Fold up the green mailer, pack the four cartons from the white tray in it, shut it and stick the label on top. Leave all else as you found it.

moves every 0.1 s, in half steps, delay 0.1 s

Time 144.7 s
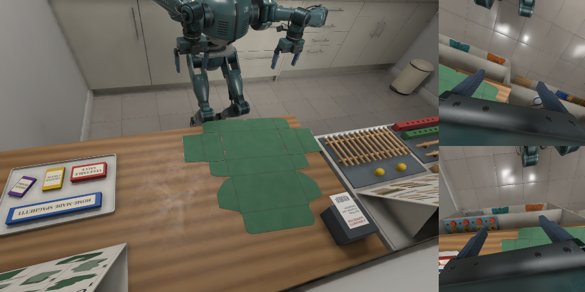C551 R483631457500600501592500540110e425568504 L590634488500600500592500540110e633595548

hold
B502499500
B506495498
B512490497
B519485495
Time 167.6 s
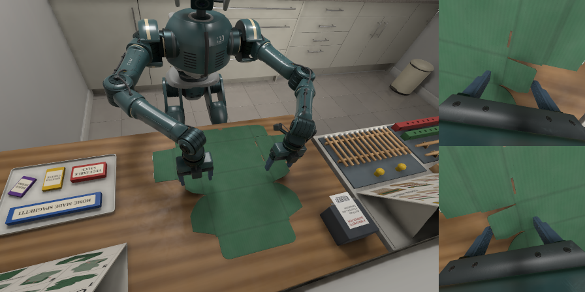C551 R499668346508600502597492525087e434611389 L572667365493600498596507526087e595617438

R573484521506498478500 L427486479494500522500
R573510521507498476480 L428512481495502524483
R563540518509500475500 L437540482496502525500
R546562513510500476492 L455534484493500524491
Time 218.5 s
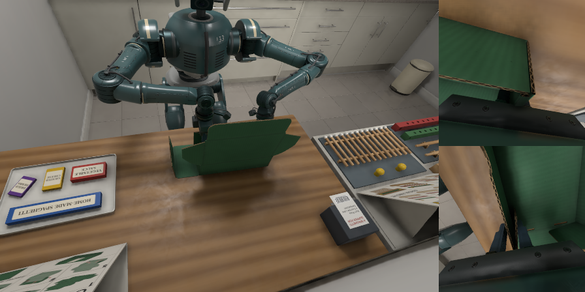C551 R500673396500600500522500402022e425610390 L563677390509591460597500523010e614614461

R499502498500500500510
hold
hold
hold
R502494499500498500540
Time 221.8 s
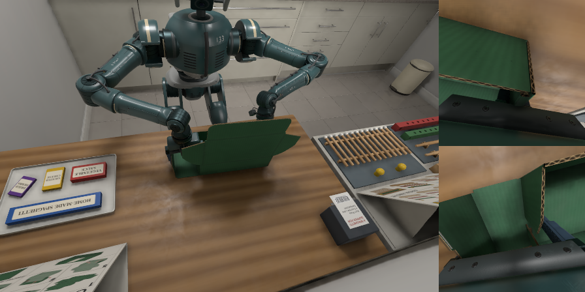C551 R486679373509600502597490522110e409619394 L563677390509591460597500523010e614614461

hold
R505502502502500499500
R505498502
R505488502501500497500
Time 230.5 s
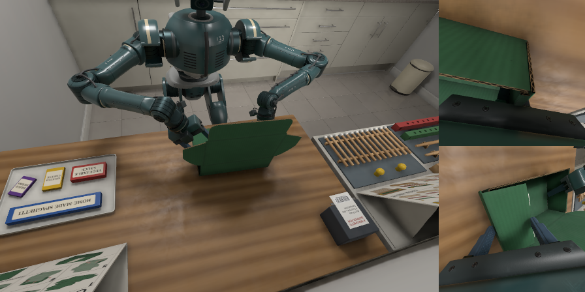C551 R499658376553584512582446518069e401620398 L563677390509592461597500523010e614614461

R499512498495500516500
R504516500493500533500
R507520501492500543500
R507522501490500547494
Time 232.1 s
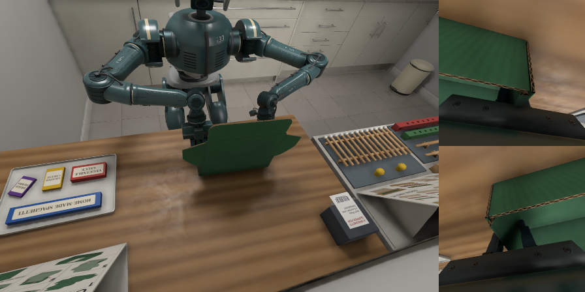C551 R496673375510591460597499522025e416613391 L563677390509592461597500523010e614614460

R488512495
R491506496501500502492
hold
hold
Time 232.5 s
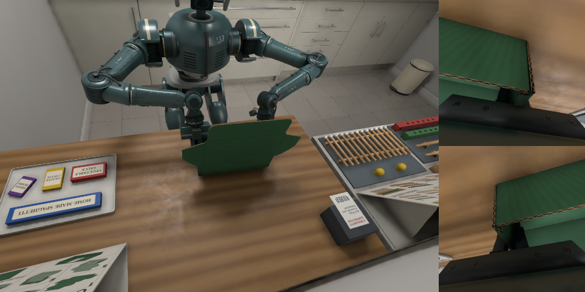C551 R495674375510590458597499523012e415614392 L563677390509592461597500523010e614614460

hold
hold
hold
R496502497
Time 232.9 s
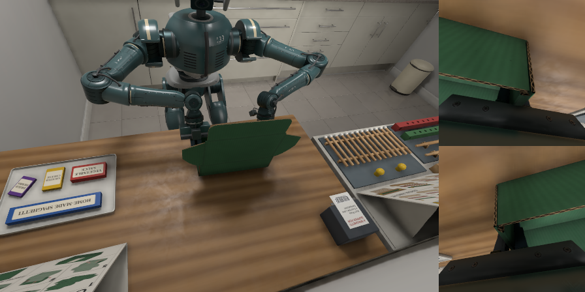C551 R495674375510590458597499523011e415614392 L563677390509592461597500523010e614614460

R499500498501502502495
hold
R499500498502502499504
R501502497
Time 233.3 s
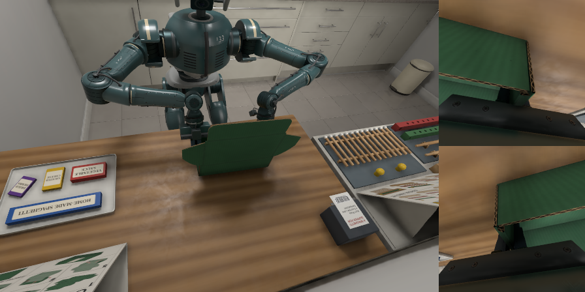C551 R495674375509590458598500522010e415614392 L563677390509592461597500523010e614614460

R499504498502500499495
R499506498
R499510498 L502518499499500498504
R499522498e506500499 L502524499
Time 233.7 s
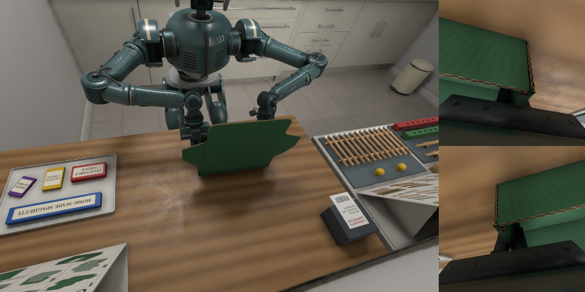C551 R495674375510591459598499522010e415614392 L563677390509592461597500523010e613614460

R499534498e504508500 L502530499
R499542498 L502536499
R499544498 L503540501
R500548500 L503542501
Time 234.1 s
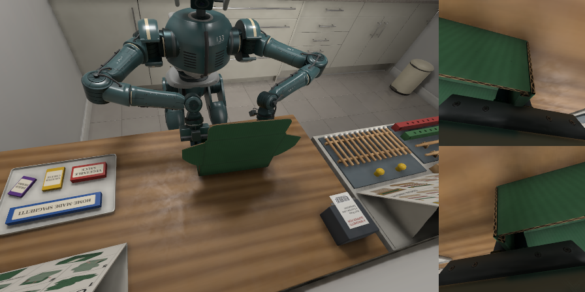C551 R495676374510590458598499522011e415615392 L563677390509592461597501523014e613614460

R500550500
R501546497
R501544497
L503540498
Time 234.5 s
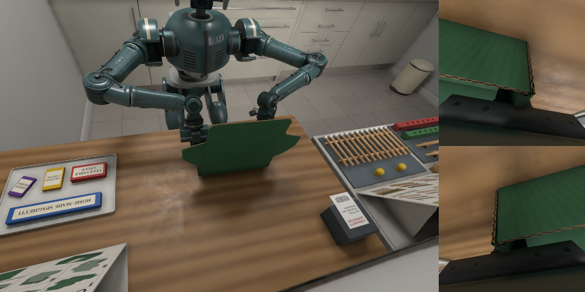C551 R494678375509591459598500522010e416615392 L563677390508592462597501523014e613614460

hold
hold
hold
hold
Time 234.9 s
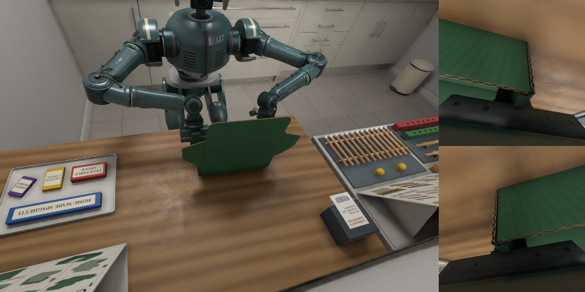C551 R494678375509591460598500522010e416615392 L563677390508592462597501522014e613614460

R500544496497500499505 L503544498
R500546496497500499504 L501546497
L501548497
R499546494
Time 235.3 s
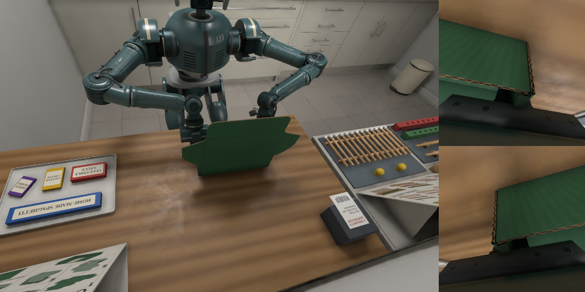C551 R495678375510591461598499522014e416615392 L563677390508592462597501522014e613614460

hold
R498542492494500501508 L503542498495498496508
R496518493 L503518498
R496490493 L503486496495498496516
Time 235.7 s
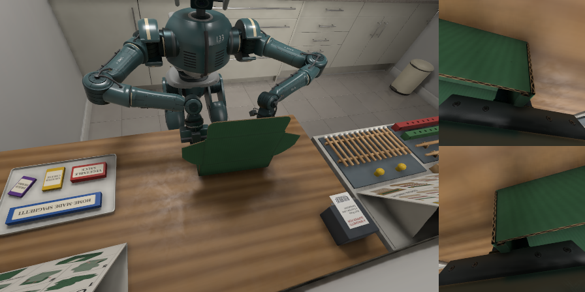C551 R495678375510592462598499522022e415615392 L562677390507592462597502522022e613614460

R499448494 L503446496
R500408496 L503410496e502460508
R492392498 L503400501e503450510
R477404497498500501540 L505404502
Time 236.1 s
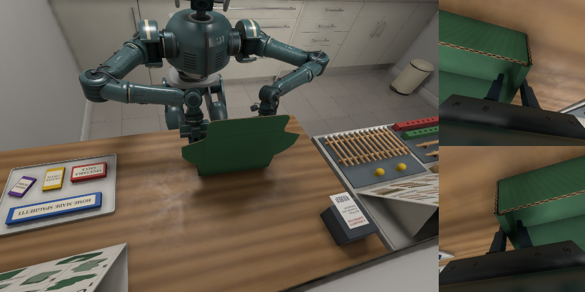C551 R494665374510591459598500522022e413607392 L563664390509592461597500523035e614607462

R447436491500506500540 L515408506500502500500
R421470485502514499540 L526410510498508501500
R408494478503524498500 L534416515497528502500
R408502471503534498500 L540420519497548502500
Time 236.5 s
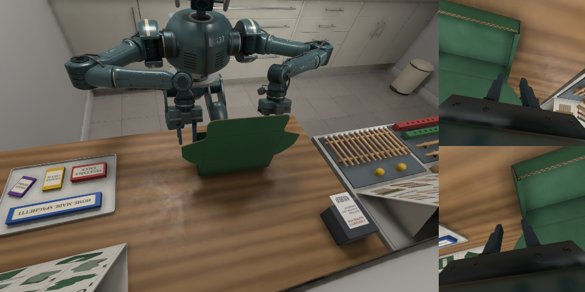C551 R481653372507591459599499515048e400604398 L567644391507591459598501518035e617601469

R412506462503538498500 L542424518497558502500
R415506454505540497500e452504529 L538420515496560505500
R416504448505540497500e462500526 L531418506496560505500
R419502449505538497500 L520414495495560503500
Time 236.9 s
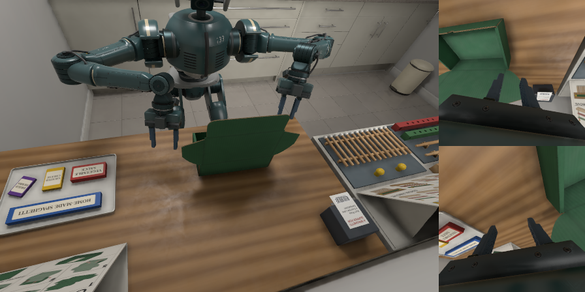C551 R463653364498592462599497487065e390605404 L575627395486590458597504476035e620600479

R418504447506538499500 L510414485495560503500
R418504447503540498500 L502414478495560503500e481472458
R419504449503540498500 L496416468495560503500e471466440
R419504449505538497500 L489422460495560503500e461464426
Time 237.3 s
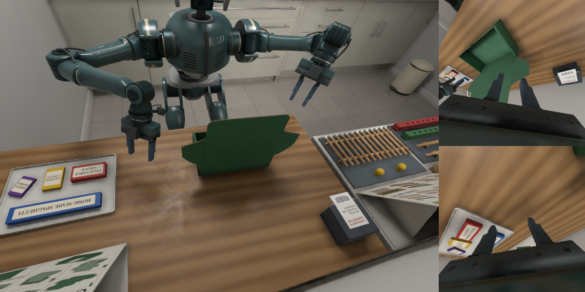C551 R445654353489594467591496459065e385606408 L577608391466588465577505437035e616595471

R418504447505538497500 L482440444495560503500e446464411
R419504449503538498500 L477458430495558503500
R432502456503532498500 L475476434497548502500
R446502464503526498500 L477488442496540500500
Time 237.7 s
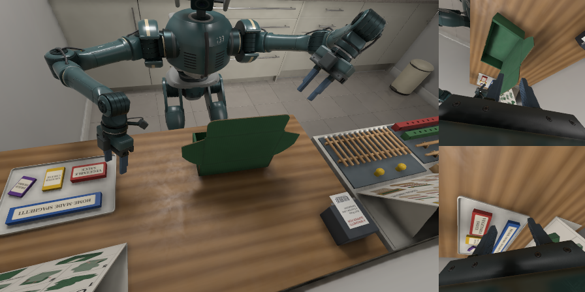C551 R428654342483595474576496435065e384607409 L573595379451585481543504410035e602588451

R451500470502524499500 L480492447496536500500
R443502463502528499500 L487498464497524502500
R429502455503534498500 L494502485
R422502450505538497500 L503502496
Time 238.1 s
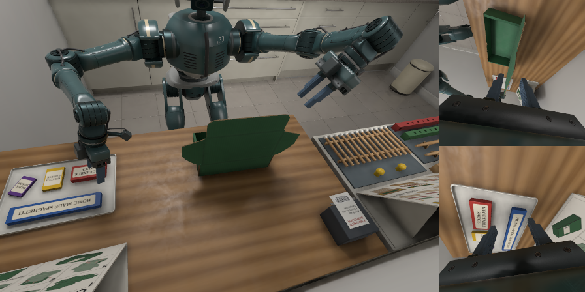C551 R415654334479596481561497421065e386607407 L569594370447584491521503402035e589584441

R421502448505538497500
R422504450503536498500
R429504455503534498500
R443502463502528499500
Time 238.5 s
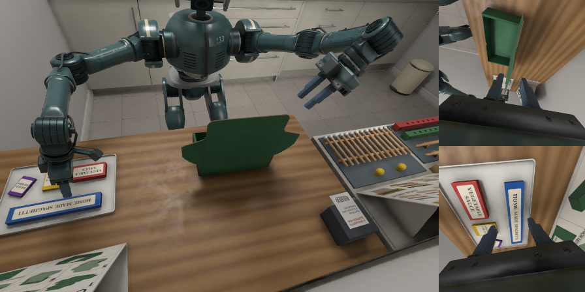C551 R399655324477597490537499407065e395607401 L569594370447584490522502402035e589584441

R470502480500514500500
hold
hold
hold
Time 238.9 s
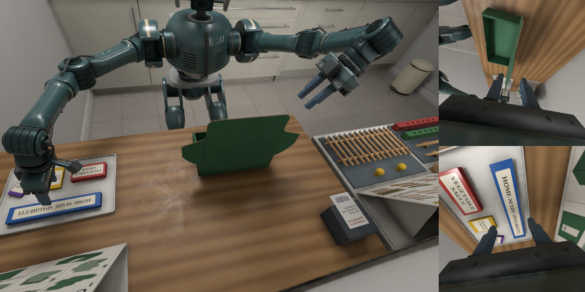C551 R393655320477597493528500404065e399607399 L569594370447584490522502403035e589584441

hold
hold
L498500501
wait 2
R491536496
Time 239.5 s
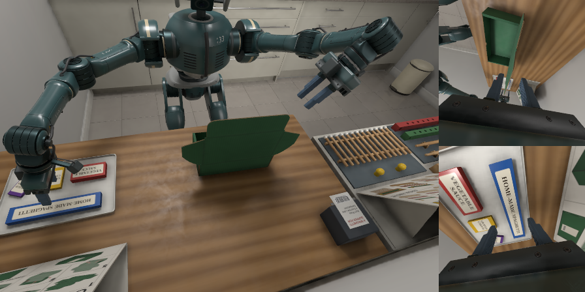C551 R393655320477597493528499404065e399607399 L569594370447584490522502403035e589584441

R484572493503500501500
R483590494
R490584494
R494570497
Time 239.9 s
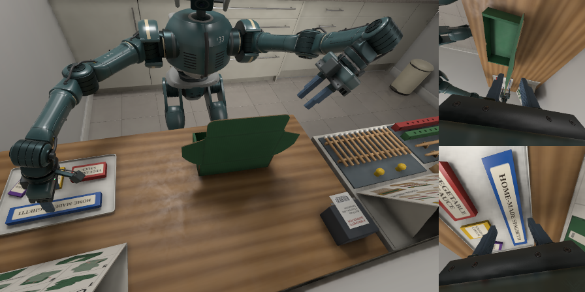C551 R390669319477597494528501404065e401614397 L569594370447584490522502403035e589584441

R499552498
R500528500
R498510501
hold
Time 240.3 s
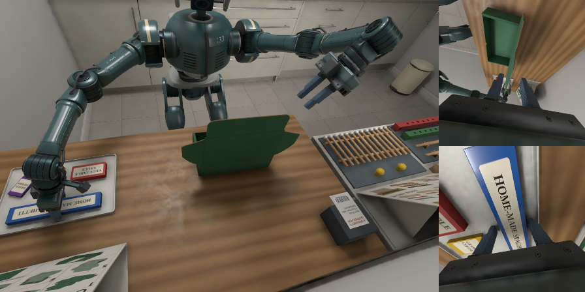C551 R390678319477597494528501404065e402618397 L569594370447584490522502403035e589584441

R500500500500500500476
hold
hold
hold
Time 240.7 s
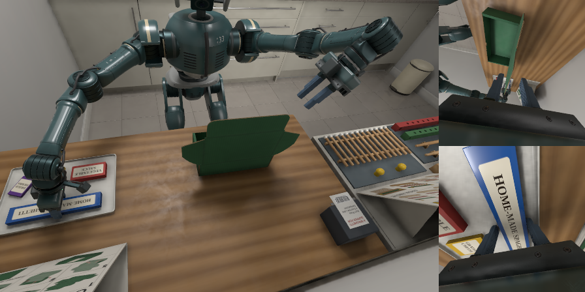C551 R390678319477597494528501404051e402618397 L569594370447584490522502403035e589584441

hold
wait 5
R498498501
hold
hold
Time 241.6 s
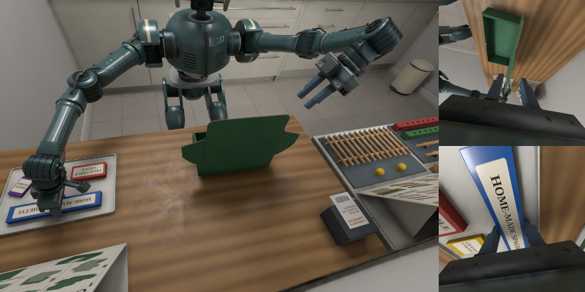C551 R390678319477597494528501404050e402618397 L569594370447584490522502403035e589584441

hold
R502454499
R503410501
R506388506
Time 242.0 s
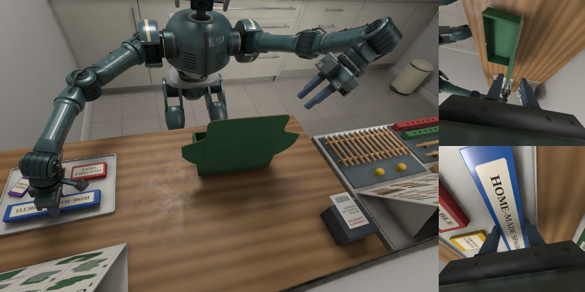C551 R390669319477597494528501404050e401613397 L569594370447584490522502403035e589584441

R515400515
R539430533500502500500e462466526
R561462555e446480535
R573486569500502500500e447492536
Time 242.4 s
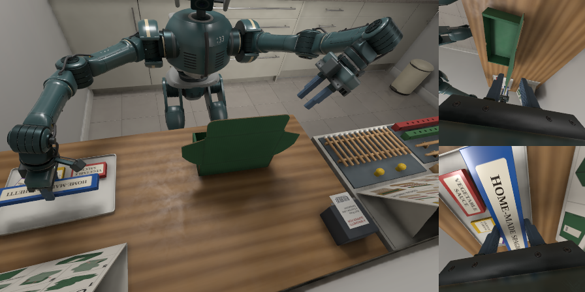C551 R398654326476597493527500404050e393606402 L569594370447584490522502403035e589584441

R578496571
R579500573502502499500
R579500573502504499500
R579500573
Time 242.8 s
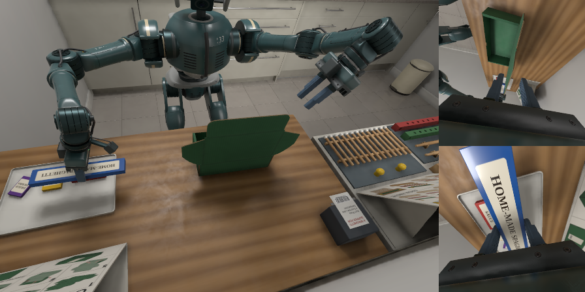C551 R414653341476597494525500403050e386606407 L569594370447584490522502403035e589584441

R582500573501502497500
R582500573
R581502572502502499500
R581502572
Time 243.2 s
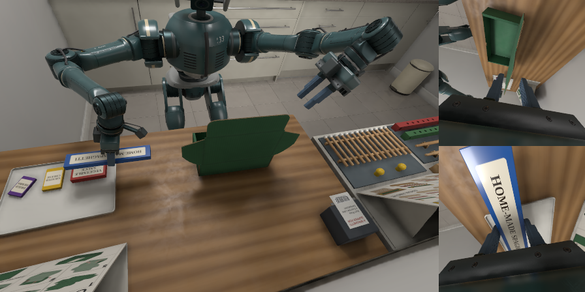C551 R431653356476597494524500403050e386607407 L569594370447584490522502403035e589584441

R583500571500502500500e523492483
R587500566502504499500e536488475
R594502558
R601504545e565484461
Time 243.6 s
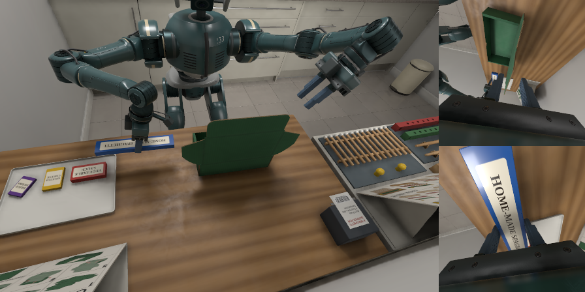C551 R449654370476597495522500402050e393605402 L569594370447584490522502403035e589585441

R604502534499500498500e573474462
R607502527e584478462
R606504526
R605504524502500499500
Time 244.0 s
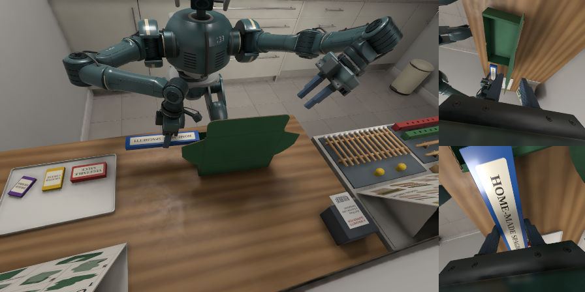C551 R471654376476597494522499402050e411601394 L569594370447584490522502403035e589584441

R606502526e596484479
R606502526e602474486
R603502525e599482493
R603502525e598492498
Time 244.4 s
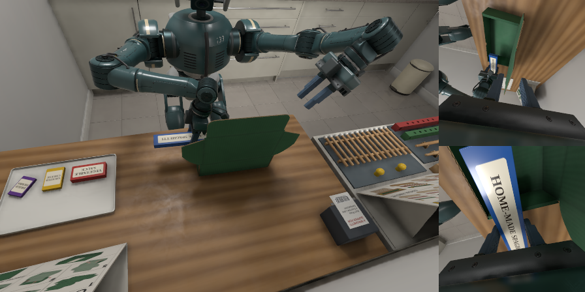C551 R494655381476597494522500402050e432598390 L569594370447584490522502403035e589584441

R605502524
R605502524
R603502525
R592502522502500499500
